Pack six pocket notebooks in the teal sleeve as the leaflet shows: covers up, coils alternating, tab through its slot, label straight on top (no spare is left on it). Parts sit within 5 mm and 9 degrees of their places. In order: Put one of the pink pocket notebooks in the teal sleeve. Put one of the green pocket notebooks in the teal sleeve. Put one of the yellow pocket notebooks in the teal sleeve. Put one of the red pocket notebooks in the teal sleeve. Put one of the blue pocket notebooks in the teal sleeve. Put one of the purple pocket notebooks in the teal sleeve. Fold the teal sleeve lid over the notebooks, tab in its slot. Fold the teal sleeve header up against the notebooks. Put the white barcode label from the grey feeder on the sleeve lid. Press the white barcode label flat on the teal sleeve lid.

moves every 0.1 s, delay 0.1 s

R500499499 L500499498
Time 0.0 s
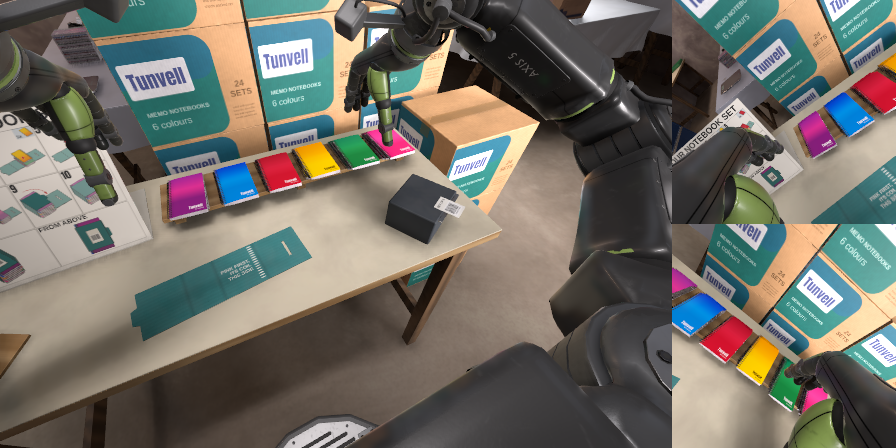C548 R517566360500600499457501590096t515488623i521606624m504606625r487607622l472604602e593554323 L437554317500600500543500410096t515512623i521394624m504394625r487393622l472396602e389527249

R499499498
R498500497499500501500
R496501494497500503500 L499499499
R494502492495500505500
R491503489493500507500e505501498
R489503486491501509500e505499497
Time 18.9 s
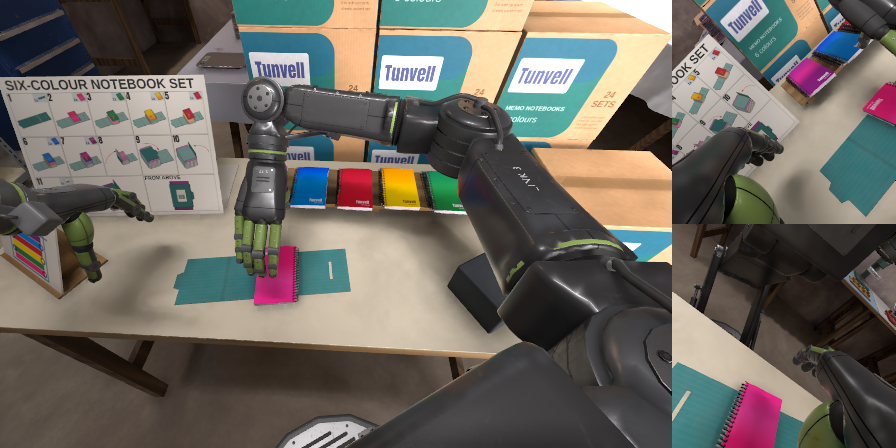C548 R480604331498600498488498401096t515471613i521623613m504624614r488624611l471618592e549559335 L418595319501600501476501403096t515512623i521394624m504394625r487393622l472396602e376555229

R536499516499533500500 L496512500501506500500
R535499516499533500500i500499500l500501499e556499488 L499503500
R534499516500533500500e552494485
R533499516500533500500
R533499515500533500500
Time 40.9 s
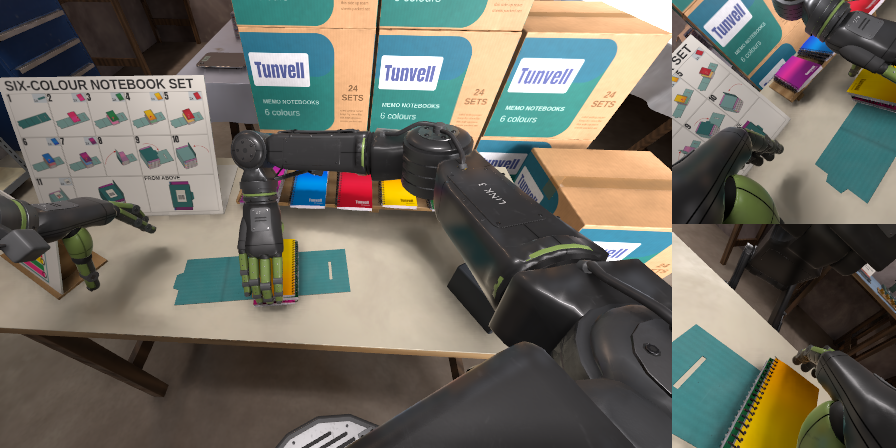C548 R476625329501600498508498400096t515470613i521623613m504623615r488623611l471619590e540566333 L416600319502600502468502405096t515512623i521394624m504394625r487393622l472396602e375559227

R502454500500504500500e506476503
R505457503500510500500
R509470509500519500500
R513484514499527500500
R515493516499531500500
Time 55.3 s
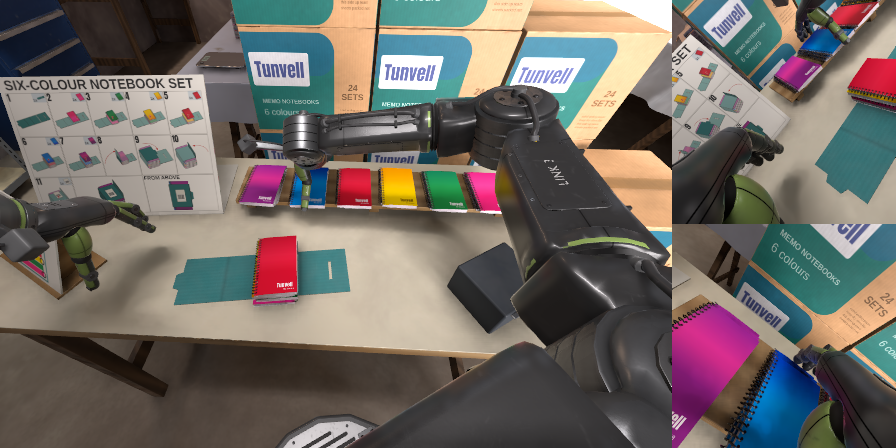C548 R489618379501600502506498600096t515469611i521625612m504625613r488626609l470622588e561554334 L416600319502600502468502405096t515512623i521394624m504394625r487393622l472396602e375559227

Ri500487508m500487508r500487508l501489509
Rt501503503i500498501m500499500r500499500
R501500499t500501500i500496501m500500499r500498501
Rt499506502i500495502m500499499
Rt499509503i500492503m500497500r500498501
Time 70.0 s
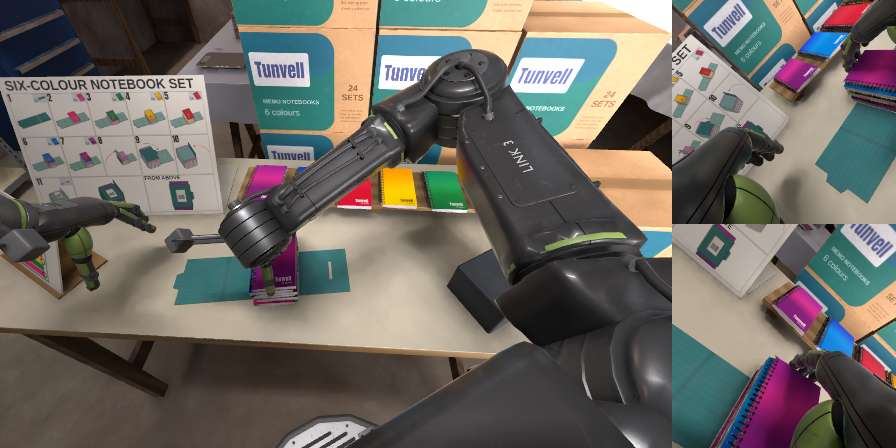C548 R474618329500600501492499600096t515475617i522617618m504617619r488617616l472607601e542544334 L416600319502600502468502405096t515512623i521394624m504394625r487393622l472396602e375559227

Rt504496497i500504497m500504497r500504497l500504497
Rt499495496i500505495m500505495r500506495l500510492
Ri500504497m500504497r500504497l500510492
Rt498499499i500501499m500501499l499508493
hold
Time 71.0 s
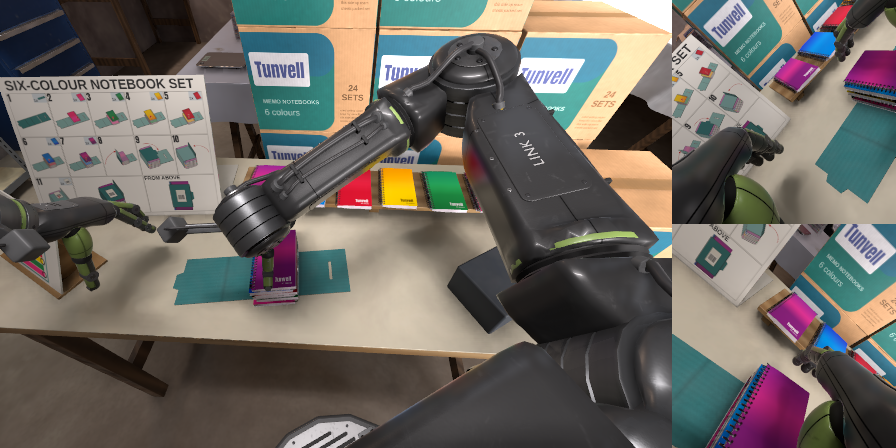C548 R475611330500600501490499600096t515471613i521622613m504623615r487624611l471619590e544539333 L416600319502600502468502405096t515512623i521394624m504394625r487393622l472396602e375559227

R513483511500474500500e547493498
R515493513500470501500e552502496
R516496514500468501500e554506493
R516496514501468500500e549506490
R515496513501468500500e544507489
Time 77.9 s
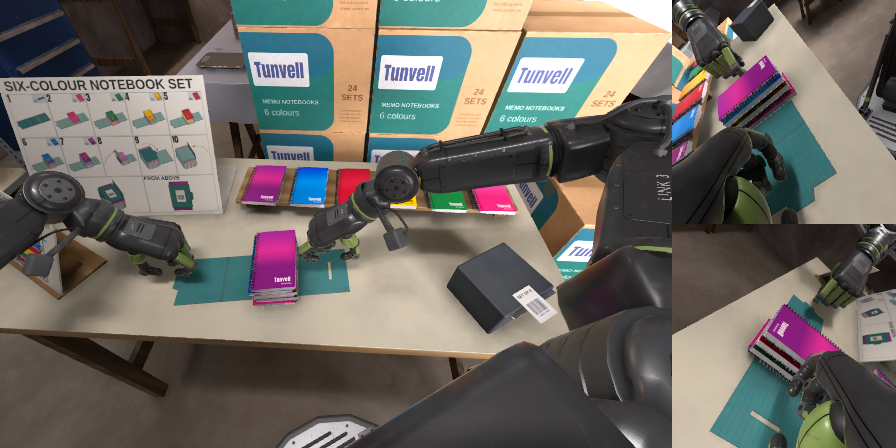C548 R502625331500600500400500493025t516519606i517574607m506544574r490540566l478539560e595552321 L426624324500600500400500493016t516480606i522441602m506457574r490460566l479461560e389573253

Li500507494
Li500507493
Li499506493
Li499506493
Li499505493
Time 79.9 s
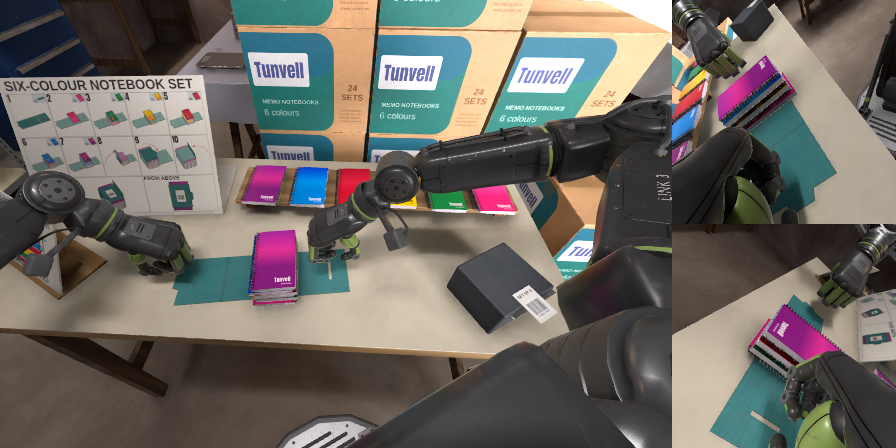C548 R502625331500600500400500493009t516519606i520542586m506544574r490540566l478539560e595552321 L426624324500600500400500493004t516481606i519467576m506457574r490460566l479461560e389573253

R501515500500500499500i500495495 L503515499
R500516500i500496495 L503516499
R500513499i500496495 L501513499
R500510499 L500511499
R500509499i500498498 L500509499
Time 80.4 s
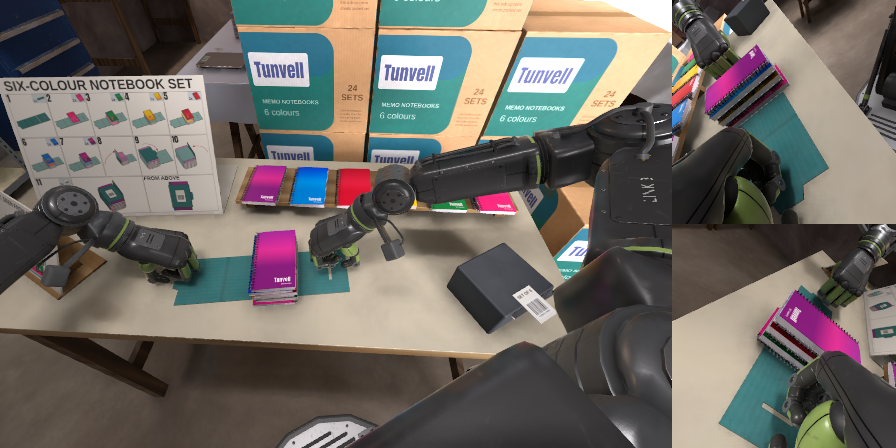C548 R502633331501600500400501493005t516519606i520534577m506544574r490540566l478539560e594554322 L427632324500600500400500493004t516481606i519467576m506457574r490460566l479461560e390576253

R500505499
hold
hold
R499501500
hold
R500501499
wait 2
L503502499
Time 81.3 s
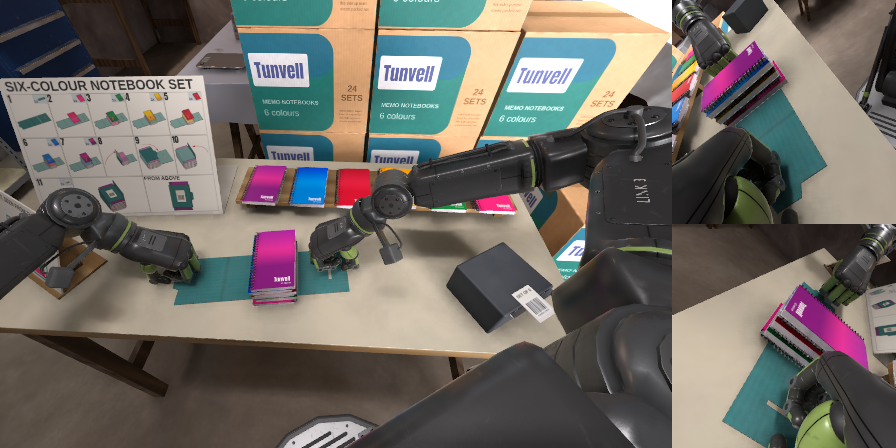C548 R502635331501600500400501493004t516519606i520533576m506544574r490540566l478539560e593555323 L426633325500600500400500493003t516480606i519467576m506457574r490460566l479461560e390577254

L506501499
L508500499
L507500499
L505498499
L504495499
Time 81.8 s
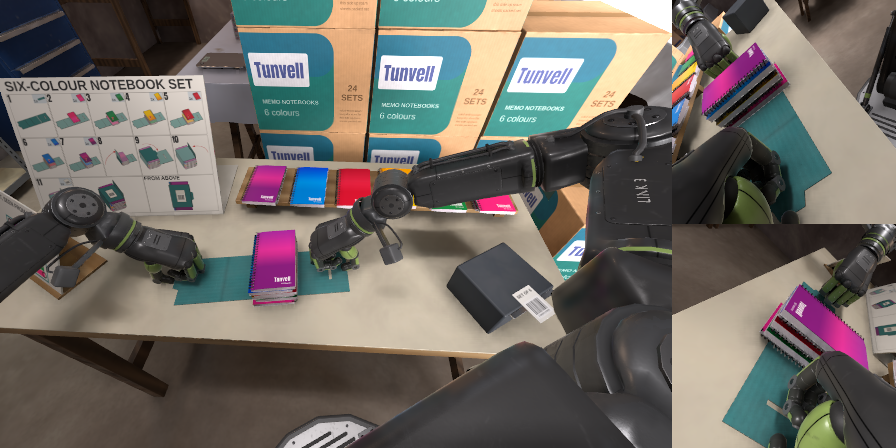C548 R502635331502600500400502493005t516519606i520533576m506544574r490540566l478539560e593555323 L429633325500600500400500492005t516482607i519467576m506457574r490460566l479461560e391577254

L504490499
L504485499e497491500
Re497498502 L505481499
L507479500
L511475501500500497500
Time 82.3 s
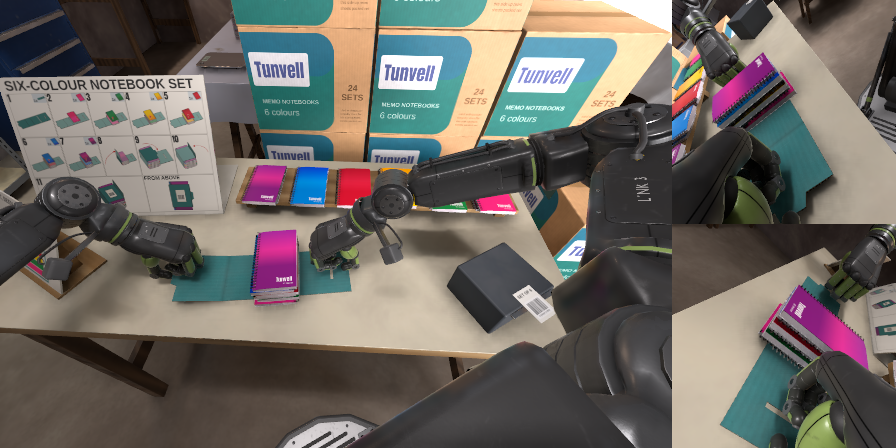C548 R502635331502600500400502493004t516519606i520533576m506544574r490540566l478539560e593555323 L430626324500600500400500493005t516482607i519467576m506457574r490460566l479461560e390574254

L515472501501500494500
L519471500501500489500
L522471501501500484500
L525475501501500483500
L527480501501500484500
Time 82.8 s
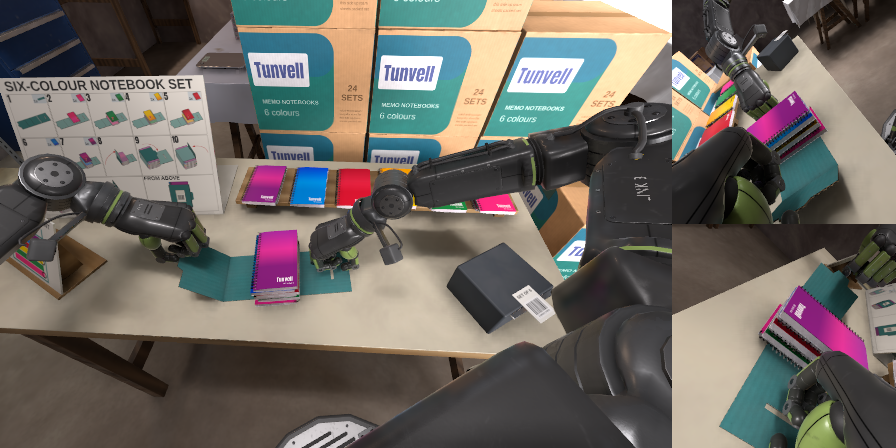C548 R502635331501600500400502493004t516519606i520533576m506544574r490540566l478539560e593554323 L440612325519598501402519492004t516481607i519467576m506457574r490460566l479461560e389572254

L526487501501500489500
L524493501e504501505
L520496501
L514498500
R500501499 L497501498500500501500
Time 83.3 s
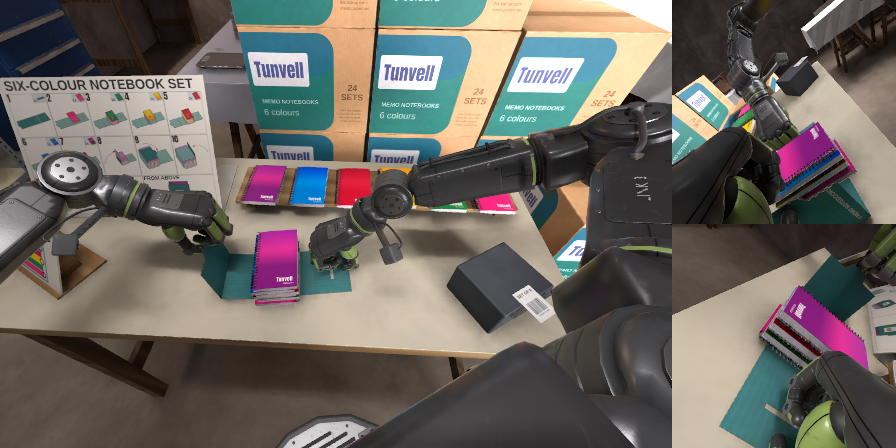C548 R502635331502600500400502493004t516520606i520533576m506544574r490540566l478539560e593554323 L452607326531595502405531493004t516481606i519467576m506457574r490460566l479461560e392574256

L480504495500500502500
L469505491500498503500
L467506485499496505500
L474503473498490509500e477490468
L482501461498485512500
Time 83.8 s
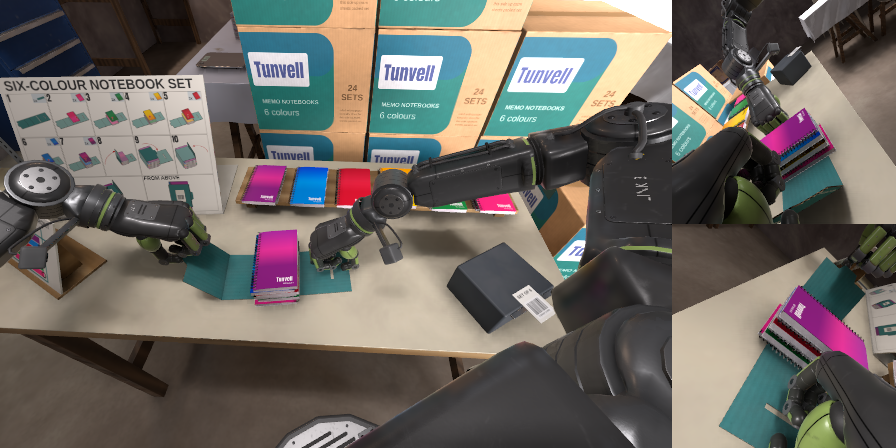C548 R502635331502600500400502493004t516519606i520533576m506544574r490540566l478539560e593554323 L440610321524597502404524488004t516481606i519467576m506457574r490460566l479461560e388574251

L483503455500482511500
L480508456502481507500
L475513461504482503500
L472518465507482500500
L470520468508483498500
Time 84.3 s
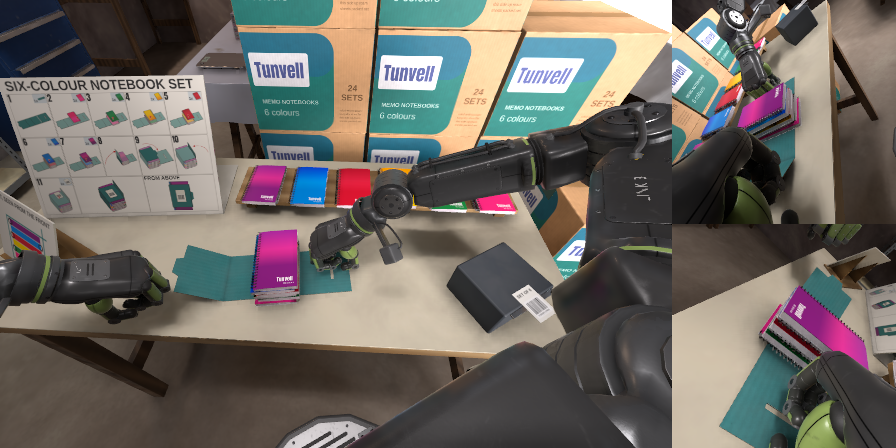C548 R502635331501600500400502493004t516519606i520533576m506544574r490540566l478539560e593554323 L428615300508599511411512456004t516481606i519467576m506457574r490460566l479461560e374569221

L471519470508485498500
L477516476507488499500
L485511483505491499500
L492505491
L498501497501499500500
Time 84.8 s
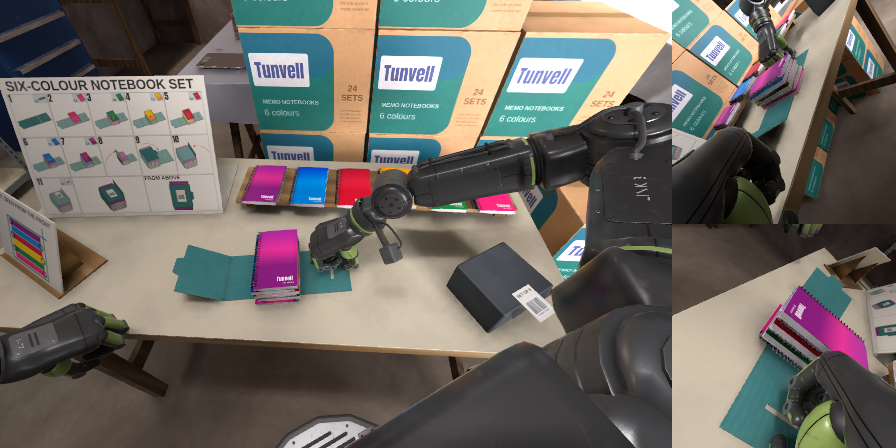C548 R502635332502600500400502493004t516519606i520533576m506544574r490540566l478539560e593554324 L415623288506597525424521438004t516481606i519467576m506457574r490460566l479461560e374566194

hold
hold
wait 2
L501499501
hold
hold
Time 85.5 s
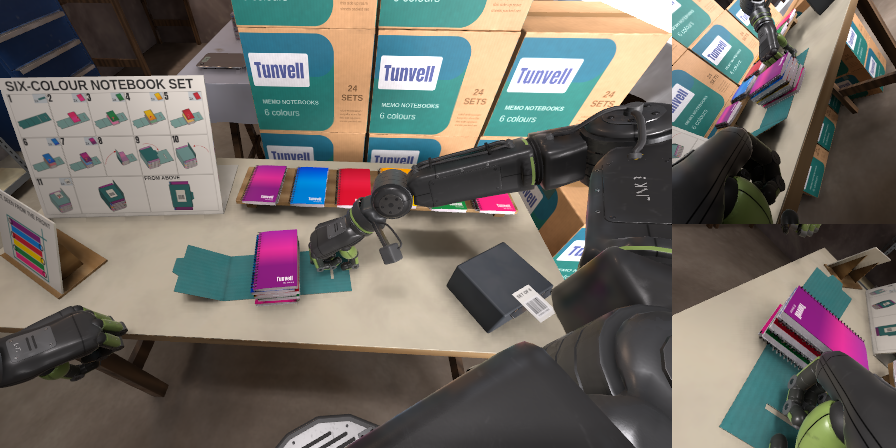C548 R502635332502600500400502493004t516519606i520533576m506544574r490540566l478539560e592554323 L415623288506597525424521438004t516481606i519467576m506457574r490460566l479461560e375566192

hold
Lt504498501i500499505m500500501
Lt525485504i502486528m499501515r500500505l500500501
Lt544465497i505439543m498471545r498491535l499499516
Lt545447482i507403519m498418543r494448553l493478540
Lt523440469i505412489m499400511r492404528l482435535
L501499500t495449469i501454478m500428484r495414497l481422506
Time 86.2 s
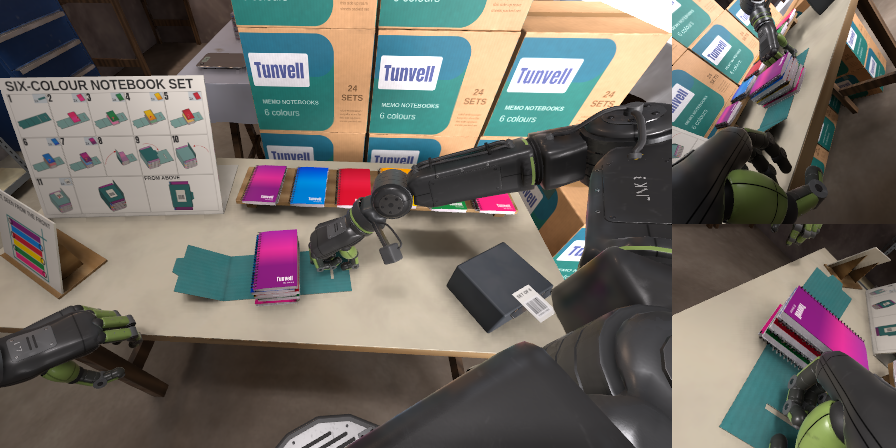C548 R502635332502600500400502493004t516519606i520533576m506544574r490540566l478539560e593554323 L415623288506597525424521438018t562448605i525405622m504424623r488447606l478458581e375566193

Lt485469480i500489492l486445485
Lt488488493i500495494m500490491l498478485
Lt494496498m500494493r500492493l501493494
L501507499t497499500r500494494
L502519499t498500501r500496495
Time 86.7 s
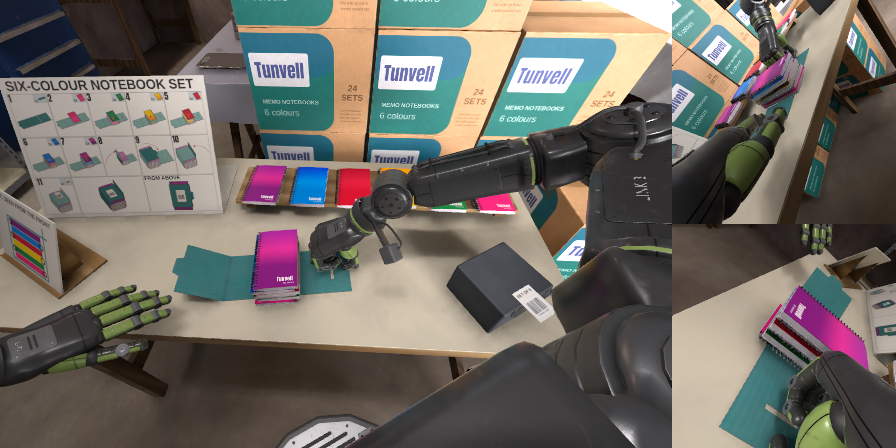C548 R502635332502600500400502493004t516519606i520533576m506544574r490540566l478539560e592554323 L415623288506597525424521438028t557397574i527358598m504349604r483359602l459378586e375566193

L503528502e500509510
L504533507r500499499l500500499e500513516
L508526517e500517522
L512514528e500516531
L515503534t500499500e501514534
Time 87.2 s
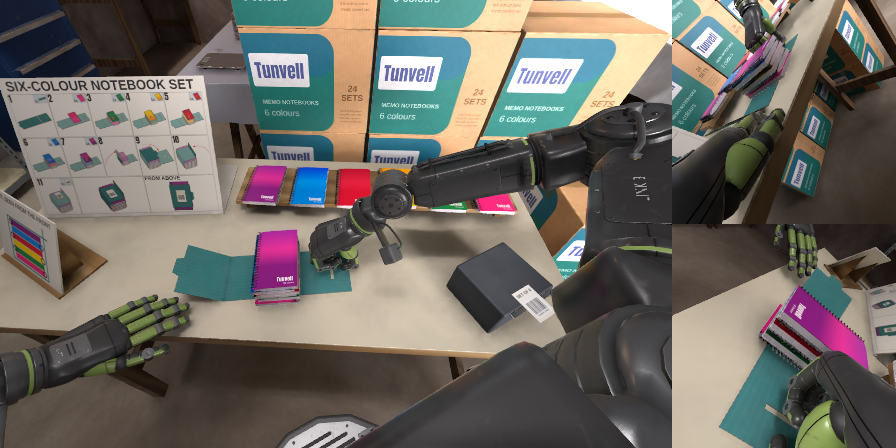C548 R502635332502600500400502493004t516519606i520533576m506544574r490540566l478539560e593554323 L418638292507597525425521438029t555397575i527357596m504347602r483355597l460377585e375572199

L516500532e502511532
L517500525l500500501
L519499518
L520495514i500499500
L519489511i500499500
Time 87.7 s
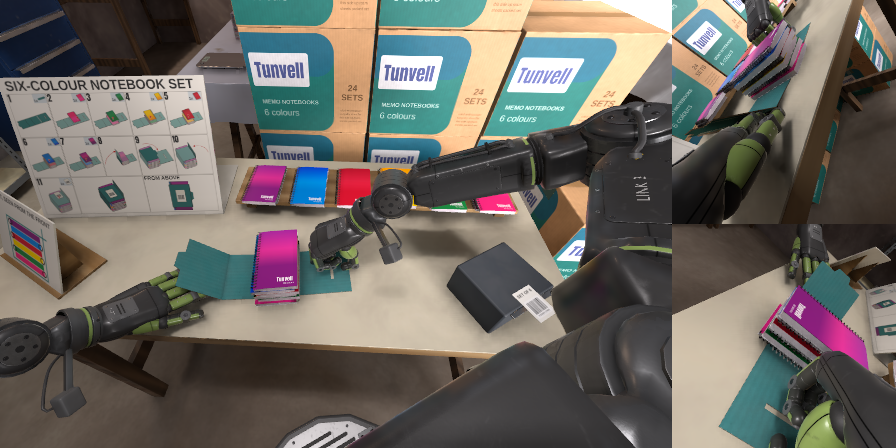C548 R502635331502600500400502493004t516519606i520533576m506544574r490540566l478539560e592554323 L426639307506597525425521438029t555396575i527357597m504347602r483355597l460377585e376578216

L518482508l500500499
L518475504
L517471501i501500500l500500499
L516471500
L517471501
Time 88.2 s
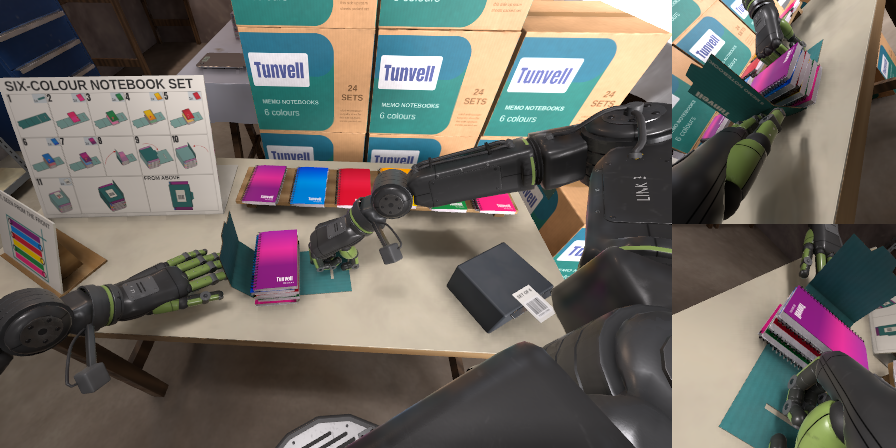C548 R502635331502600500400502493004t516519606i520533576m506544574r490540566l478539560e592554323 L436629311506597525425521438029t555396575i526357598m504347602r483355597l460377585e376576222

L518470501i500500499
L519472501
L520475501499500501500i500499498e501490516
L522484501498500504500
L525497500496501509500i500499499
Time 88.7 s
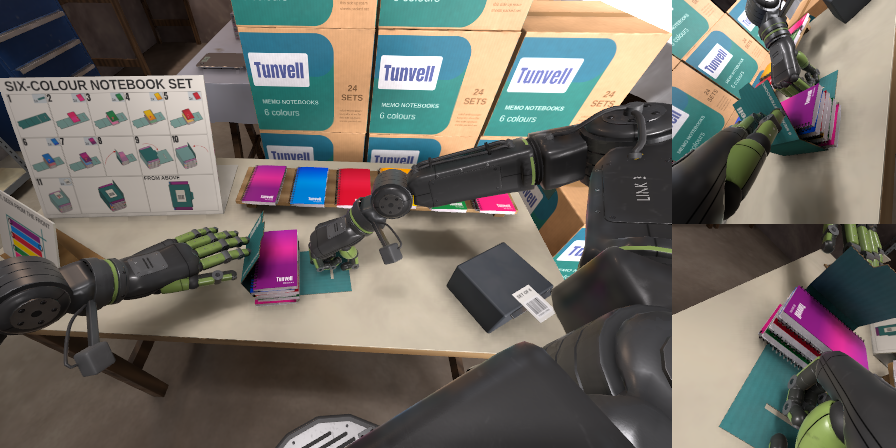C548 R502635331502600500400502493004t516519606i520533576m506544574r490540566l478539560e592554323 L446614312505597525425520437029t555396575i527357597m504347602r483355597l460377585e376572228

L522507500495500511500i500501501
L515510500495500512500
L507508499496500509500i500501502
Li500501502
L500500498i500500501
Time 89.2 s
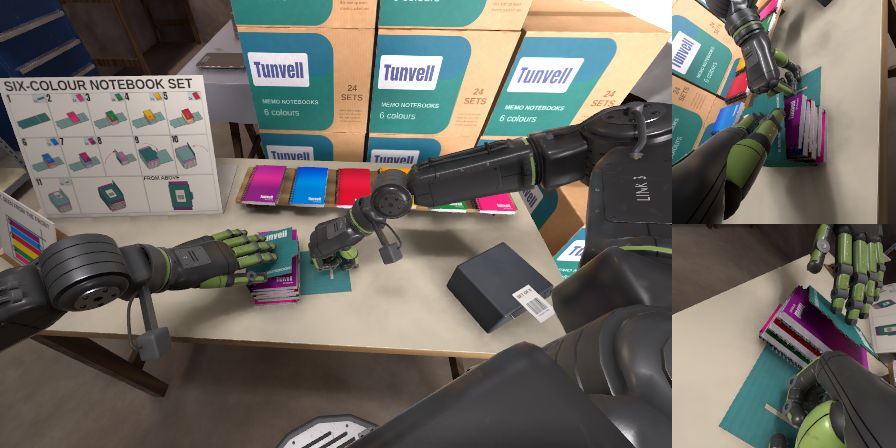C548 R502635331502600500400502493004t516520606i520533576m506544574r490540566l478539560e592554323 L454617312488598517423501437029t555396575i526357597m504347602r483355597l460377585e382571243

hold
L500500499
Li501503503
hold
L500500499
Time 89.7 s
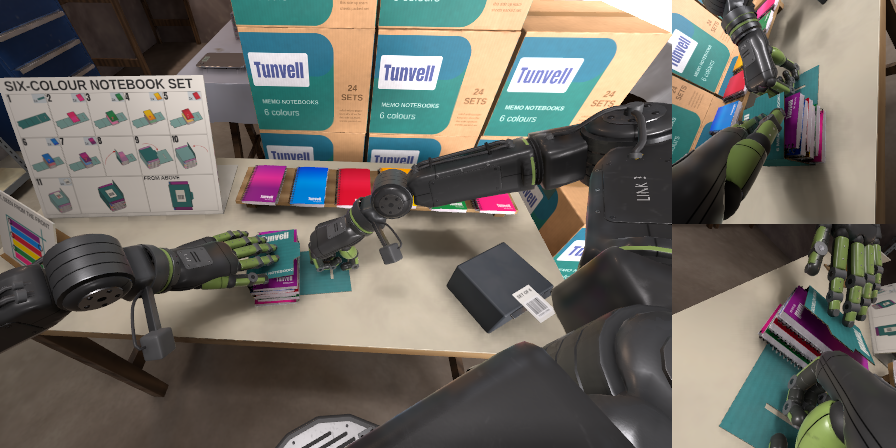C548 R502635331502600500400502493004t516519606i520533576m506544574r490540566l478539560e592554323 L454617312488598516423501437029t555396575i526357598m504347602r483355597l460377585e382571243

Li501499498
L499500498
Li500498497
hold
hold
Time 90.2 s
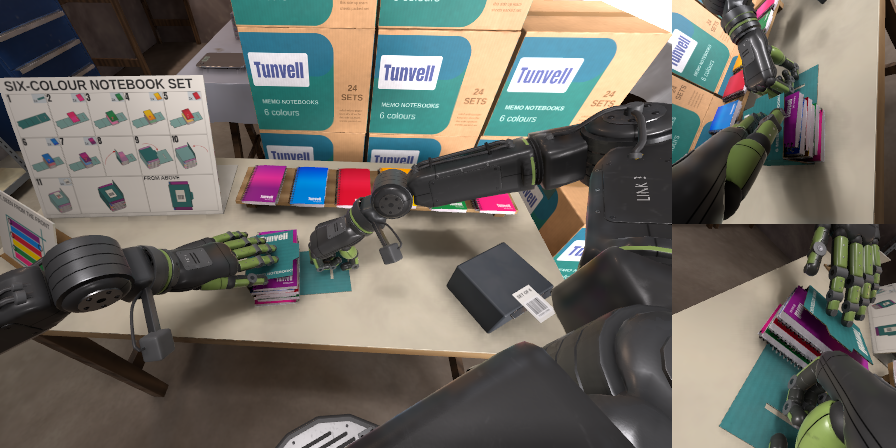C548 R502635331502600500400502493004t516519606i520533576m506544574r490540566l478539560e592554323 L454617311488598516423501436029t555396575i527357597m504347602r483355597l460377585e382571243

hold
R504498499 L503503500i500500501
R509495499 L506507500
R512496500500499501500 L505508499m500501502
R514500500 L502506499
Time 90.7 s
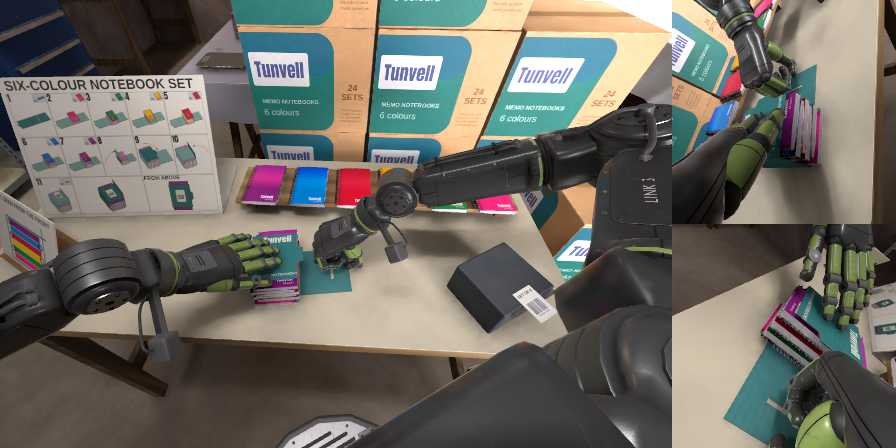C548 R505634331501600500400501493004t516519606i520533576m506544574r490540566l478539560e594554322 L456619312488598516423501436029t555396575i527356596m504347601r483355597l460377585e382572243

R510504500 Lm501501501
R503505500
R500503500 L499502499i500501501
Lm501502502
Lm501502503
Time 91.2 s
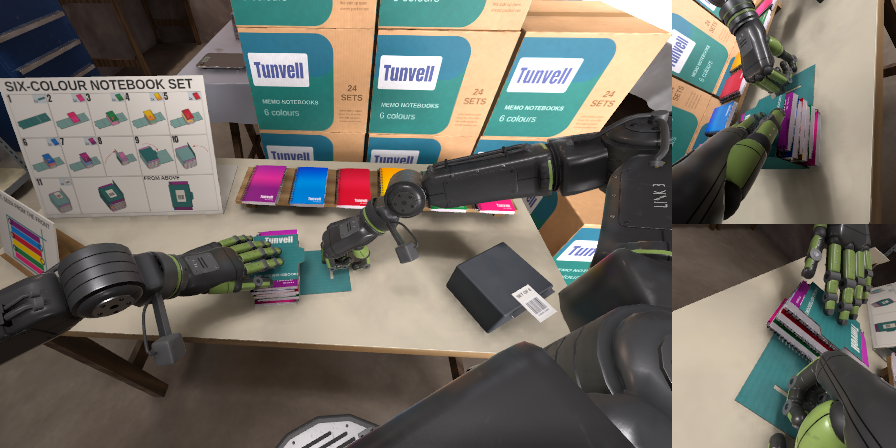C548 R508635332501600500400501492004t517519606i520533576m506544574r490540566l478539560e597555320 L456620312488598517423502436030t555396575i526355596m504346600r483355597l460377585e382574243

hold
Li501502502
R497501499 Lm501503503
R494501499
R493501498 Li500502502m501503503
R493500498
R496498498 Lm502503504
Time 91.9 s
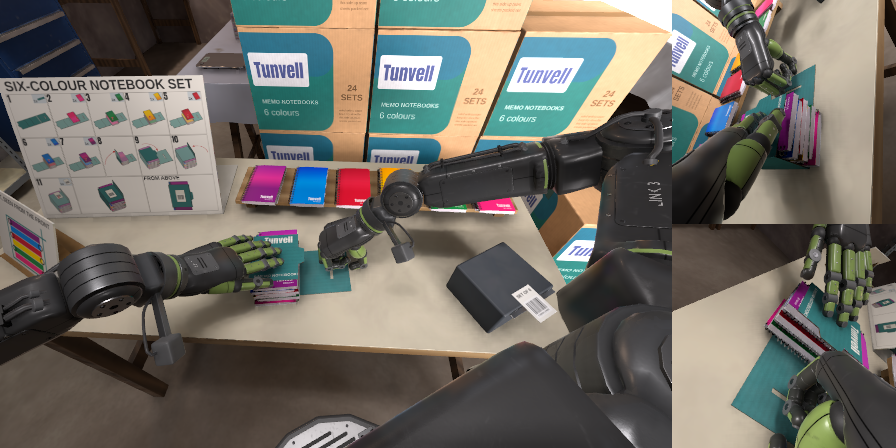C548 R506635332501600500400501492004t516519606i520533576m506544574r490540566l478539560e596555321 L456620312489598517423502436030t555396575i527356596m504346601r483355597l460377585e382574243

R498495499 Li500503503
R498491499
R498489498 Li500503503
R497487498501500500500 Li500502503
R496485498
